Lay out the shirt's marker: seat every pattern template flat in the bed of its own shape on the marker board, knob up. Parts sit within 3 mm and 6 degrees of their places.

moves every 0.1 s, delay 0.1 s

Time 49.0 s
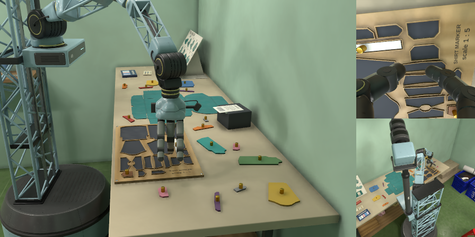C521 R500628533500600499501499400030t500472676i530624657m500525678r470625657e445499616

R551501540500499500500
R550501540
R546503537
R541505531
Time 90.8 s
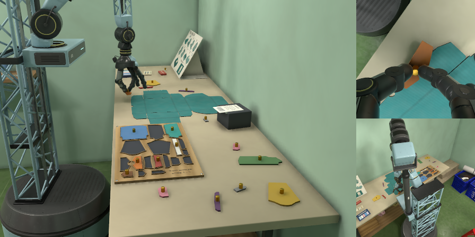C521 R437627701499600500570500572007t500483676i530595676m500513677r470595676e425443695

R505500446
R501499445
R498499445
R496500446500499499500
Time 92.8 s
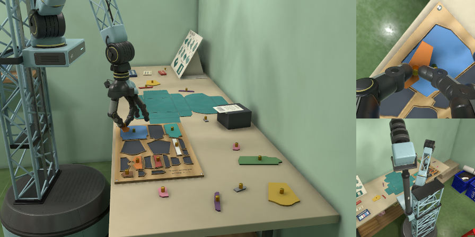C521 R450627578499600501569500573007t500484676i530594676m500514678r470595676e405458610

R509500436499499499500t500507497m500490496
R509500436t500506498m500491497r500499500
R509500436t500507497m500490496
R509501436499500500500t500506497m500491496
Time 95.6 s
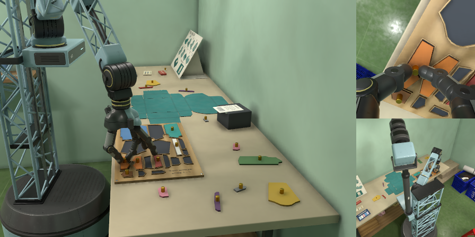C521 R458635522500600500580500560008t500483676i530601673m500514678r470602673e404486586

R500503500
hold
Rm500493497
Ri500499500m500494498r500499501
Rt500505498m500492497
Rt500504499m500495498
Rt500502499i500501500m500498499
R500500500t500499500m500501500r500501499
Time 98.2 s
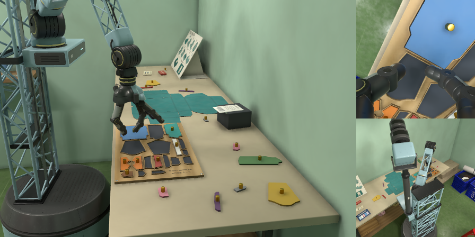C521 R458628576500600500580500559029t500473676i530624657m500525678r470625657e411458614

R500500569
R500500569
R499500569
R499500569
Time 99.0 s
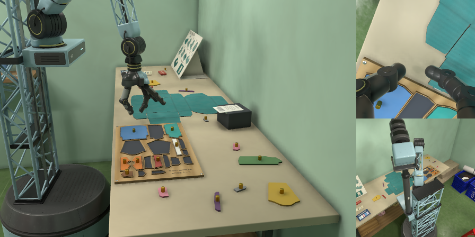C521 R457628629500600500580500559029t500473676i530625657m500525678r470625657e422449643

R499500568
R500500567
R500500567e508497543
R500500568e505497540
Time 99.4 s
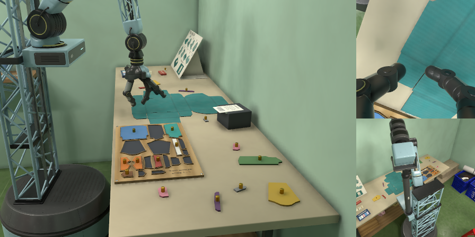C521 R456628660500600500581500559029t500473676i530625657m500525678r470625657e428447668

R499500568e504499539
R500500569e503499539
R500500568e502500538
R499500565e501501540
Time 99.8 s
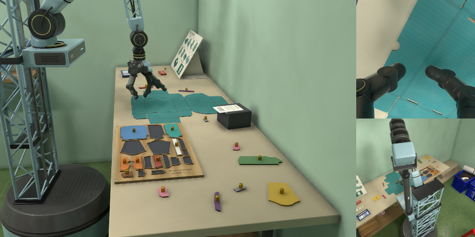C521 R456628685500600500580501559029t500473676i530625657m500525678r470625657e429446681

R499500564501499500500
R499500566
R500500568
R500500569
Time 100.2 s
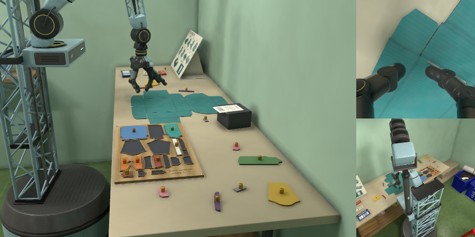C521 R455628711500600500580501560029t500473676i530625657m500525678r470625657e429447699

R500500569
R499501569
R499502566
R500503560
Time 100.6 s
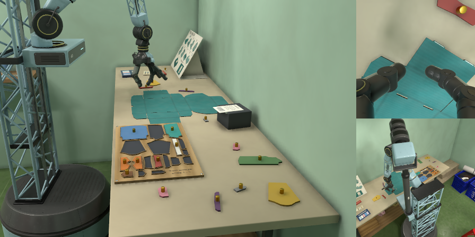C521 R455628743499600500580501560029t500473676i530625657m500525678r470625657e425450722

R500505549
R499506537
R500505525
R500504514
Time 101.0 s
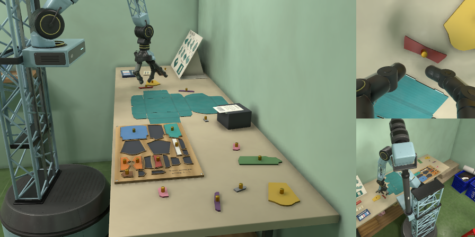C521 R454630762499600500580501560029t500473676i530625657m500525678r470625657e423454733

R500503506
hold
hold
hold
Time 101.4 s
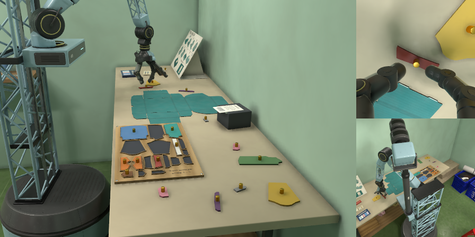C521 R454632765499600500580501560029t500473676i530625657m500525678r470625657e424455734

R500505500t500502500m500499500
R501511500t500505500m500496500
R501514500t500505500
R500512500t500505500m500496500
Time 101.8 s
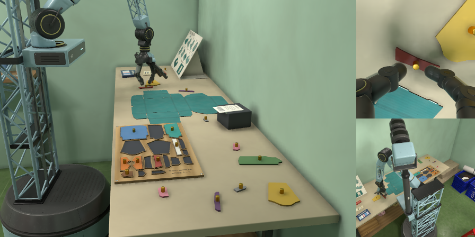C521 R455635765499600500580500560023t500476676i530625657m500522678r470625657e426458735

R499508499t500505500m500496500
R500504500t500505500m500496500
R500502500t500505500m500496500
Rt500505500m500496500
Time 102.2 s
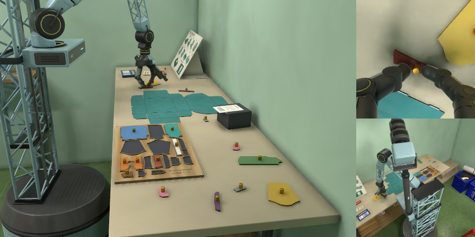C521 R455637765499600500580500560014t500481676i530625657m500518678r470625657e427459737

Rt500505500m500496500
Rt500505500m500501500
Rt500505500m500501500
Rt500502499i500499501m500495498r500499501
Rt500504498i500494505m500488496r500495504
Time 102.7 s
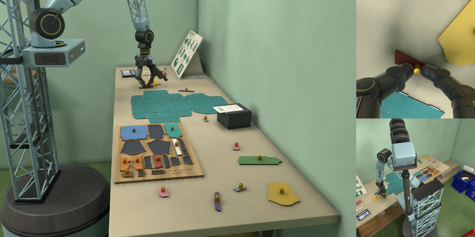C521 R454637765499600500580500560010t500485676i530625657m500518678r470625657e427459736

Rt500507496i500493506m500482493r500493506
Ri500492506r500493506
R500497499t500508496i500492506m500485494r500492506
R500493499i500492506r500492506
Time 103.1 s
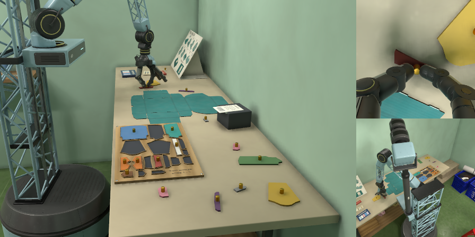C521 R454637765499600500580500560007t500486675i530617663m500516678r470618663e426459736

R501488496500501499500i500492505r500492506
R501485490500502499500i500492505r500492505
R502483477500504500500i500492505r500492505
R503484463500507501500i500492505r500493504
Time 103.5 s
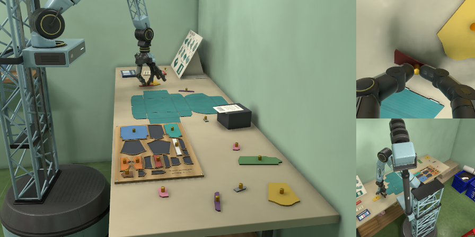C521 R455632762500600500581500559007t500486675i530607670m500515677r470608670e424454732

R505486449500510500500i500492505r500493504
R505490440500512500500i500492504r500494503
R505495435500513500500
R506499433499513501500r500496502
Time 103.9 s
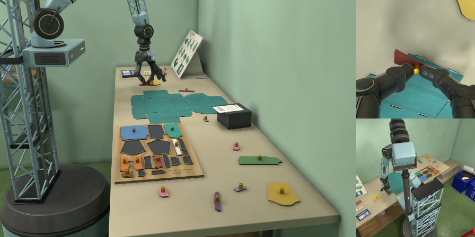C521 R457627741500600501589499546007t500486675i530598675m500515677r470600674e425449717

R506500434499513501500i500497501r500496502
R505500435500513500500
R505500435500513500500
R505500435499513500500
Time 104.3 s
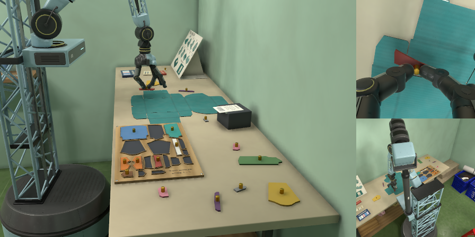C521 R459627714500600501596500529007t500486675i530594676m500515677r470596676e429447700

R506499435499513500500
R505499435500513500500
R505500434500513500500
R505500434499513500500
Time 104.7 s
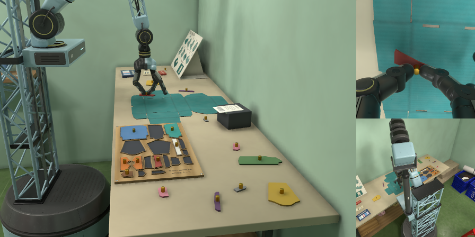C521 R462627687500600501599500511007t500486675i530594676m500515677r470596676e430447681

R506500435499513500500
R506500435499513500500
R506500434500513500500
R505500435500513500500
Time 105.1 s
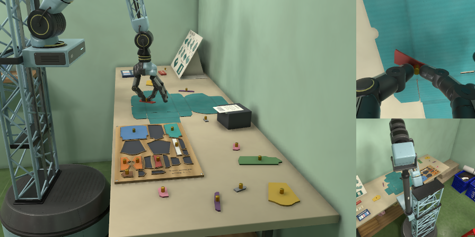C521 R465627660500600500600500492007t500486675i530594676m500515677r470596676e429448663

R505500435499513500500
R505500435499513500500
R506500436499513500500
R505499434500513499500
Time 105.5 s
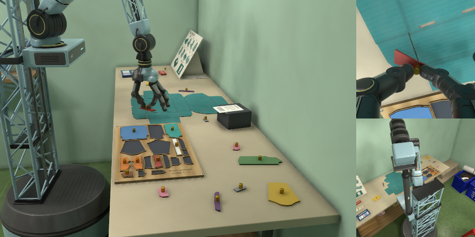C521 R467627637500600500597500476007t500486675i530594676m500515677r470596676e427450651

R505500435500513499500
R505500435499513500500
R506500435499513500500e494513467
R506500435499513500500e493515466
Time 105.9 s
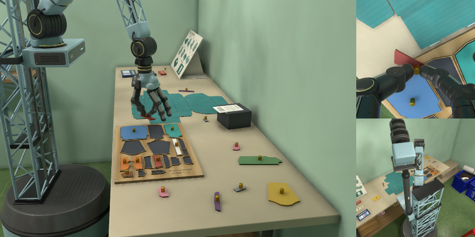C521 R469627610500600500591500458007t500486675i530594676m500515677r470596676e425454636

R505499434499513499500e494516469
R505500435500513499500e497517472
R506499436500513499500e498519473
R505500435499513500500e499521473
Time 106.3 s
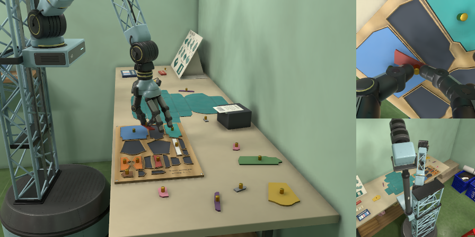C521 R472627580500600500580500440007t500486675i530594676m500515677r470596676e422463620

R505500435499513500500e500523474
R506500435499513499500
R506500435499512499500
R505501436499512500500
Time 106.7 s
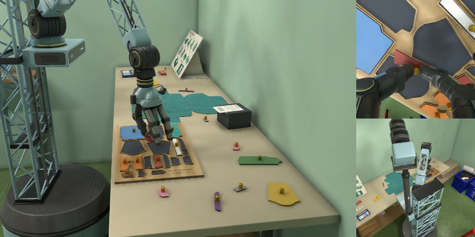C521 R475627554500600500568500426007t500486675i530594676m500515677r470596676e422473609

R505502442499512500500
R505504450499510499500
R503505461499508499500
R501505472499506499500
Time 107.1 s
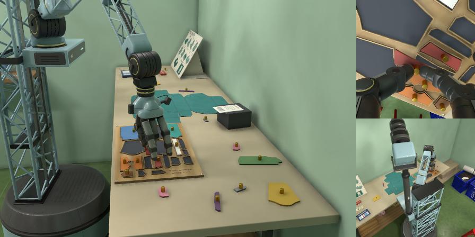C521 R477628533500600500557501418007t500486675i530594676m500515677r470596676e423483602

R502504484
R502503493499501500500
R500502498
hold
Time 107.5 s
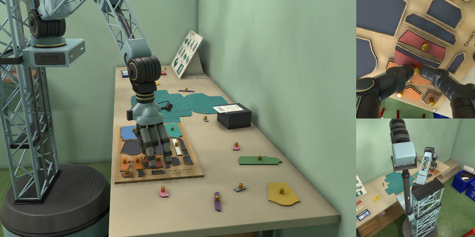C521 R477630525500600500552500415007t500486675i530594676m500515677r470596676e423489598

R500499500
hold
hold
hold
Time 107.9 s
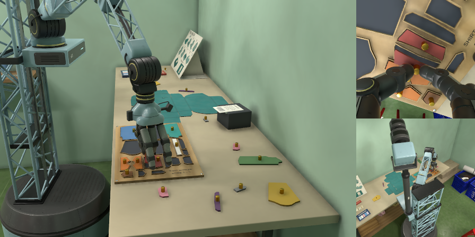C521 R478630524500600500552500415007t500486675i530594676m500515677r470596676e424489598

R500504501500499500500
R500508502500497500500
R500511502
R500508501
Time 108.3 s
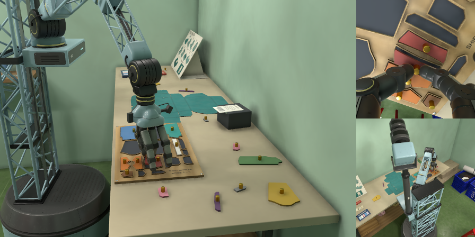C521 R478633525500600500554500416007t500486675i530594676m500515677r470596676e424491598

R500506500
R500504500
R500503500
R500502500
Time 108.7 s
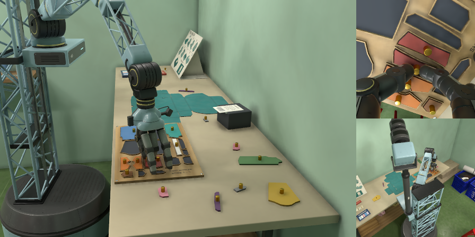C521 R478635525500600500554500416007t500486675i530594676m500515677r470596676e424492597

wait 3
Rt500504499m500493498
Rt500499500m500499500
Rm500501500
hold
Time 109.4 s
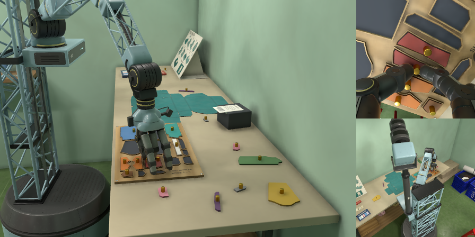C521 R478635525500600500554500416009t500484675i530594676m500517678r470596676e424492597

R500500501t500499500m500501500
Rt500498500
Rt500494500i500502499m500505500r500502499
Rt500488500i500515492m500510500r500515492
Rt500486500i500517491m500509500r500517490
R500498500t500487500i500517490m500504500r500516490
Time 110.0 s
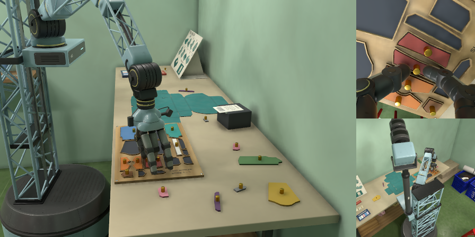C521 R478635525500600500554500416027t500475675i530605671m500525678r470607670e424492597

R500495500t500490500i500515489r500513491
R500492502t500498500i500513490r500512490
R499489506t500503500i500510492r500509492
R499488515500499500500
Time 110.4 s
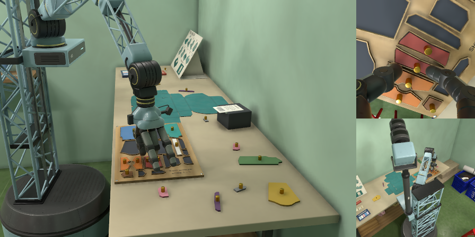C521 R477633526500600500554500416034t500468675i530621659m500526678r470621660e424490598

R499487528500497500500t500504500i500503498r500503497
R498490542500495500500
R498493554500495500500
R497496562500494501500r500501500
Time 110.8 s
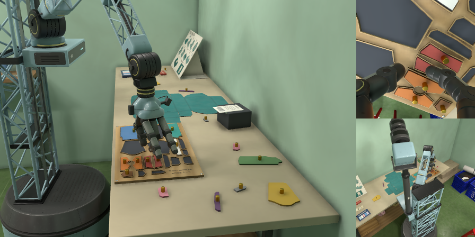C521 R477629538500600499558499419031t500472675i530625657m500526678r470624657e424482603

R497498565500494501500
R496499565501494501500
R496500564501494500500
R497500565501494500500
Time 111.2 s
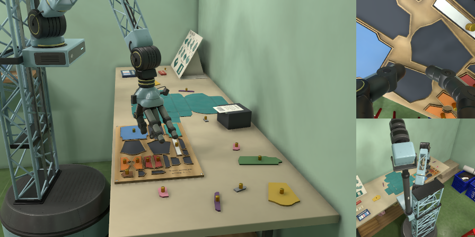C521 R475628565500600499565499424030t500472675i530625657m500526678r470625657e425469616

R497500566501494501500
R497500565501494501500
R497500564501494501500
R497500565501494500500
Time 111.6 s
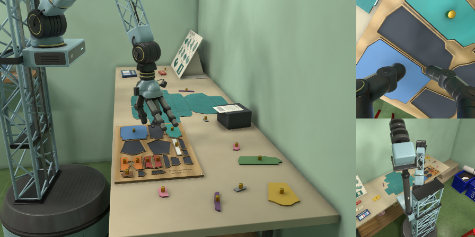C521 R473628595500600499572499430030t500472675i530625657m500526678r470625657e427459632

R497500565500494500500
R497500565500494500500
R497500565501493501500
R497500565501494501500
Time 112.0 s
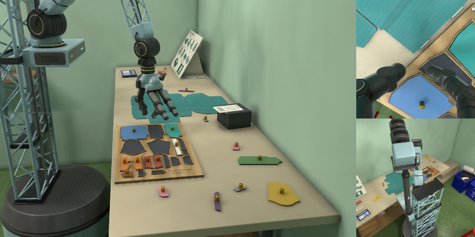C521 R472628621500600499578499437030t500472675i530625657m500526678r470625657e429454646

R497500564501494500500
R497500565501494500500
R497499565500494500500
R497500565500494501500
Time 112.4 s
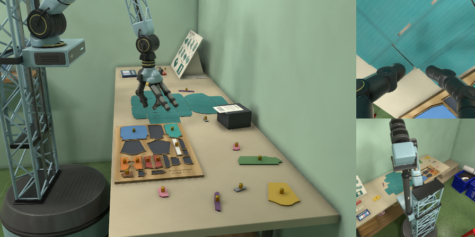C521 R470628648500600499583499444030t500472675i530625657m500526678r470625657e432450662

R497500565500494500500
R497500564501493500500
R496500565501493500500
R497500565501494500500
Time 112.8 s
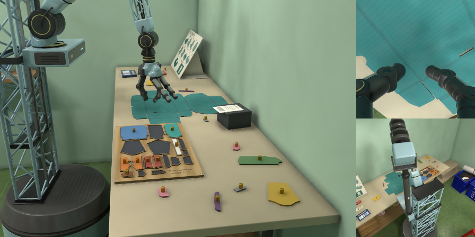C521 R469628674500600499588499452030t500472675i530625657m500526678r470625657e433449680

R497500565500494500500
R497499565500494500500
R497500565501494501500
R497500565501494501500
